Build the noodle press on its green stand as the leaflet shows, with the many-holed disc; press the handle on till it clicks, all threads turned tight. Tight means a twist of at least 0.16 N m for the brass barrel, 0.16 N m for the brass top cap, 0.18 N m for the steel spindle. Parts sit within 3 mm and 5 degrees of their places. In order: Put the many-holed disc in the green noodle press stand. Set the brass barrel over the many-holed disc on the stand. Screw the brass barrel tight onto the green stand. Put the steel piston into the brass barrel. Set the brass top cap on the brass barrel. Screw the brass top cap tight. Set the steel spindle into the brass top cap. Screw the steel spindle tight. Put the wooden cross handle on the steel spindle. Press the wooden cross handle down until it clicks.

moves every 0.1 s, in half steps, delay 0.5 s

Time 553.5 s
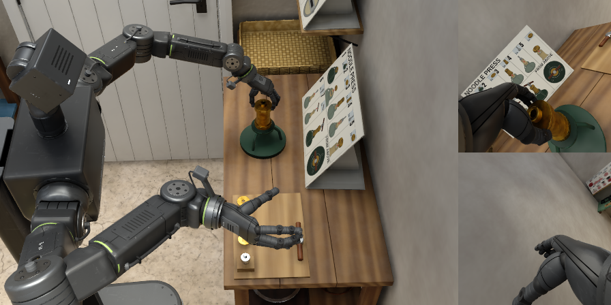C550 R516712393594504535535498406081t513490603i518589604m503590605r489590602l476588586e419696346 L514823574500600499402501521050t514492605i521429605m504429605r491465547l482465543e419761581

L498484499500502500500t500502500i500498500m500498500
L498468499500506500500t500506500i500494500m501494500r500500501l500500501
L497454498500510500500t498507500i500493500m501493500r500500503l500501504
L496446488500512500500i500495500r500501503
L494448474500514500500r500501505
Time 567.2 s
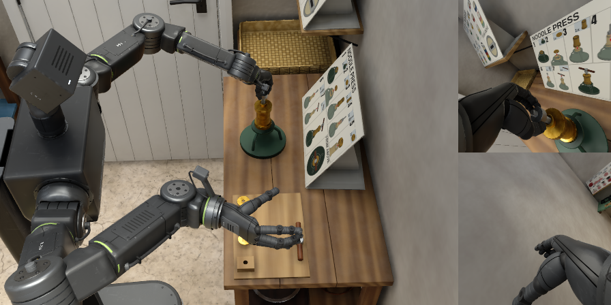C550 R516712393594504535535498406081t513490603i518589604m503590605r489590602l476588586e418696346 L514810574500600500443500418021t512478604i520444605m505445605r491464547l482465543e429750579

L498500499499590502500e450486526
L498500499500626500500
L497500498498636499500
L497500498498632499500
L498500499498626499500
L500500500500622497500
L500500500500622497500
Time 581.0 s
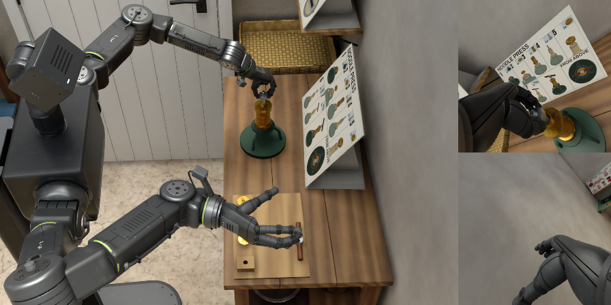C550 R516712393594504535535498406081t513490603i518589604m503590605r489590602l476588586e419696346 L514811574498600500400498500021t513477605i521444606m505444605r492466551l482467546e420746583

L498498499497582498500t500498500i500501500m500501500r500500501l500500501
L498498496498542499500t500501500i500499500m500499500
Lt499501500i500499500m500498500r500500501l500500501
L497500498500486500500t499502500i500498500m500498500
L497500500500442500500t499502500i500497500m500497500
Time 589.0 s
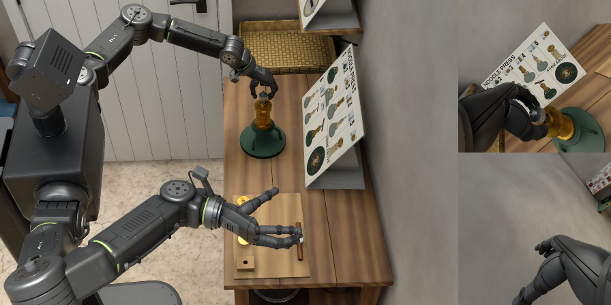C550 R516712393594504535535498406081t513490603i518589604m503590605r489590602l476588586e419696346 L513812574498600500401498485034t513484605i520437605m505438605r492466553l482468548e420746583

Li500504500
Lt501494499i500502499m500505499r500500499
Lt501488497i499505498m500507498r500500497l500500498
L497500500500524500500t501491498i499504498m500505498
L498500499500566500500t501491498i499505499m499505498
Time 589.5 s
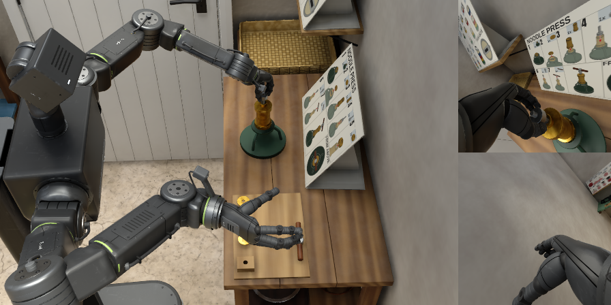C550 R516712393594504535535498406081t513490603i518589604m503590605r489590602l476588586e419696346 L514812574501600500441500419024t512479605i520444606m506442606r492466556l482467550e429748578

L497500500500606500500t501490498i499506499r500500498l501500498
L496500499499630502500t500488497i499506498m500506498r500500498
L496500499500634500500t500486497i499507498r500500498l501499498
L497500500498628499500t500486496i499509497m500507497r500500498l500500498
L497500500500620497500m500508497r500500498
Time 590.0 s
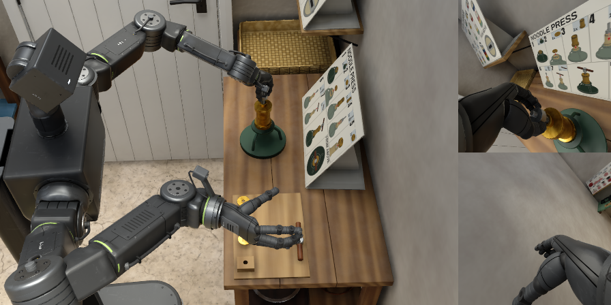C550 R516712393594504535535498406081t513490603i518589604m503590605r489590602l476588586e419696346 L514812574500600500437500422022t513479604i520444605m506444605r492466553l482467548e427748580

L499498502500616497500r500500498l500500498
L499498502500618497500r500500498
L498498499497624498500
L498500499497628498500t499488497i499507498m500506498e599528443
L498498496497602498500t499495499i499503499m500503499
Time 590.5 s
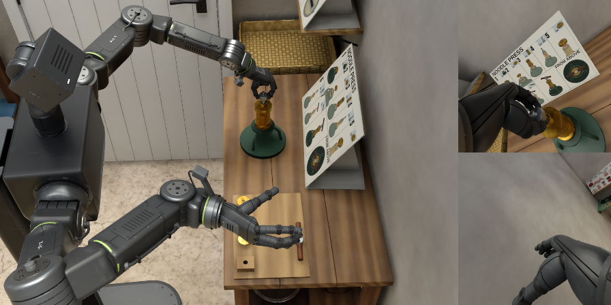C550 R516712393594504535535498406081t513490603i518589604m503590605r489590602l476588586e419696346 L514812574498600500400498509021t513477604i520444605m505444605r492466550l482467545e420747583

L498498496497562498500t500501500i500499500m500499500r500500501
Lt500501500
L497498498500504500500t500501500i500498500m500498500
L497498500502464501500t499502500i500498500m500497500
L497498500502420501500t499504500i500496500m500495500l500500501
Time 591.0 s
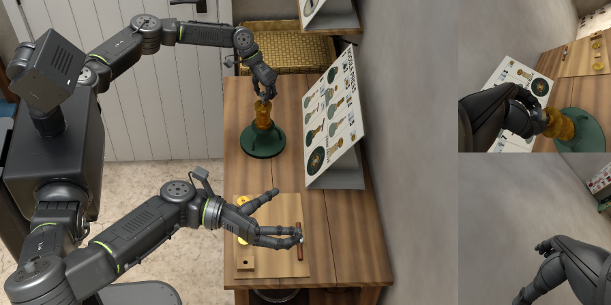C550 R516712393594504535535498406081t513490603i518589604m503590605r489590602l476588586e419696346 L514812574499600501437499578021t513477604i521444605m505444605r492466548l482467544e433753575

L497498500500386500500t499505500i500496500m500496500r500500503l500500502
L494498498498376499500t499503500l500501502
L495496497498378496500r500501503l500501504e446462531
L497496493498384496500r500500502
L500496493500388497500l500500503
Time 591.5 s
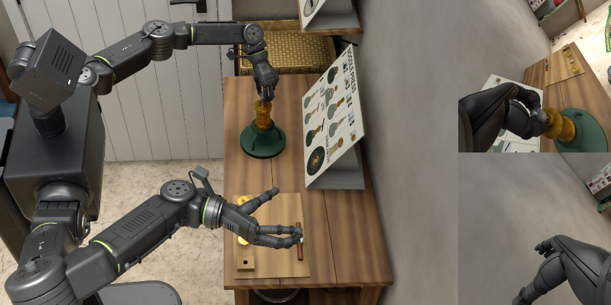C550 R516712393594504535535498406081t513490603i518589604m503590605r489590602l476588586e418696346 L514812574500600501443499582027t514481605i521441605m505441605r492466549l482467544e432752577

L500498493500382497500r500500502e505506496
L500498497500372497500t500496500i499503500m500503500r500500502l500500502
L500496500502364497500t500494500i499505500m500505500
L500496503502368497500t500494500e568514467
L500496500504404498500t500495500i500505500m500505500
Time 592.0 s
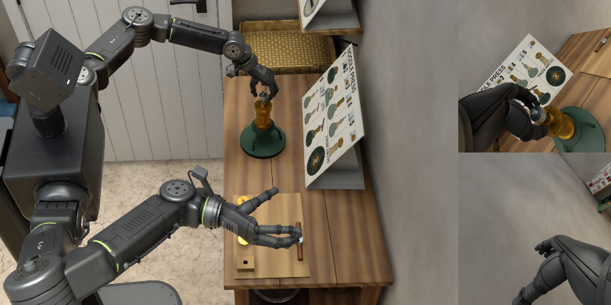C550 R516712393594504535535498406081t513490603i518589604m503590605r489590602l476588586e418696346 L513812574498600500400498502034t512484605i521438605m505438605r492467553l482468548e420746583

Lt500498500i501500500m500505500
Lt501500500i500499500m500503500
Lt501493498i500502499l500500499
Lt502488497i499505499m499504498r500500498l501500498
L496498499500506500500t501492498i500504499m500503498
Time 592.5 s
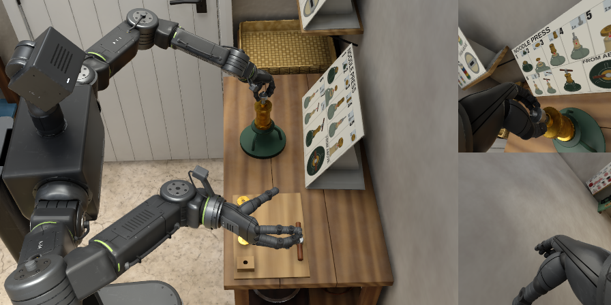C550 R516712393594504535535498406081t513490603i518589604m503590605r489590602l476588586e419696346 L514812574500600499437500423025t512479605i520443605m505442605r492467555l482468550e428749579

L497498500499544502500t501492498r500500497l501500498
L497498500499588502500t501491498i499504499m500504498l501500498
L497498500500622500500t501490497m500505498r500500498
L496498499498634499500t500488497i499505499m500505498r500500498l500500498
L497498500498630499500t500487497i499506499m500506498r500500498l500500498
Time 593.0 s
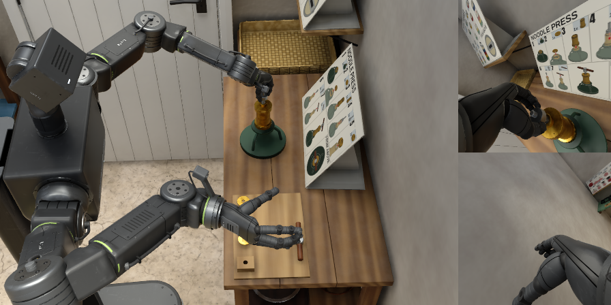C550 R515712393594504535535498406081t513490603i518589604m503590605r489590602l476588586e419696346 L514812574500600500443500418022t512478604i520443605m505443606r492467554l482468549e430749578

L497498500500622497500t500487496i499508498m500508497r500500498
L499498502500618497500r500500498l500500498
L500498500500618497500l500499498
L500498500497622498500r499499498e561526470
L500498500497628498500
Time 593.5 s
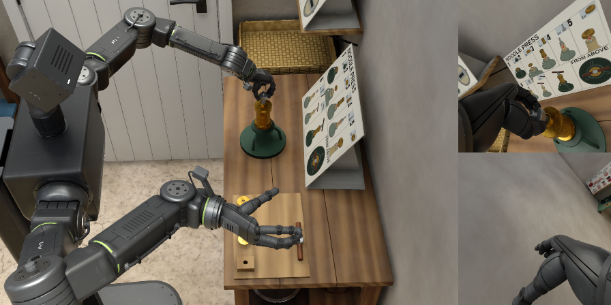C550 R515711393594504535535498406081t513490603i518589604m503590605r489590602l476588586e419696346 L513812574498600500401498483021t513477604i520443605m505442605r492467551l483467546e420747583

L500496497497618498500t499492498i500504499m500504499
L498496496497582498500t500499500i500501500m500501500r501501501
Lt499501500i500499500m500499500l500501501
Lt499501500i500498500m500498500
L497498498500486500500t499501500i500498500m500497500
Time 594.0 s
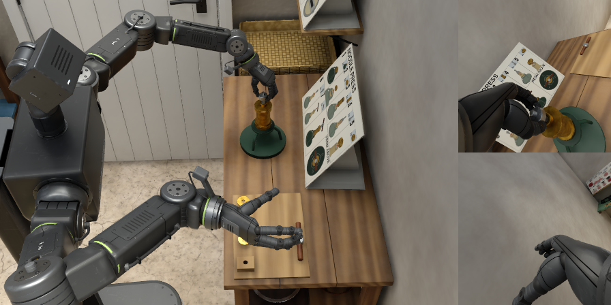C550 R516712392594504535535498406081t513490603i518589604m503590605r489590602l476588586e419696346 L514812574498600501418498558021t513477604i520443605m506443605r492466548l482467544e427751579

L497498498502442501500t499502500i500497500m500497500
L497498500502402501500t500503500m500497500
L496498499500380500500e417466551
L497496498500376497500t500503500r499500501l500500501
L496496495498380496500i500499500r499499504
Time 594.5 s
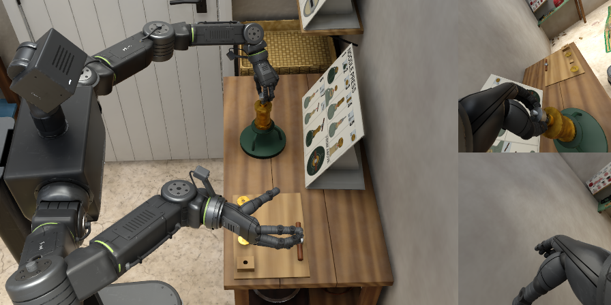C550 R516712393594504535535498406081t513490603i518589604m503590605r489590602l476588586e418696346 L514812574500600500451500587025t514479604i520441605m506441605r493467549l482467544e436754574

L497498493498384496500m500499500l500500503
L499498494498382496500r500500503
L501498496500374497500t499499500m499500500r500500504l500500504e519512491
L501496498502366497500t499495500i500505500m500505500
L500496500504360498500
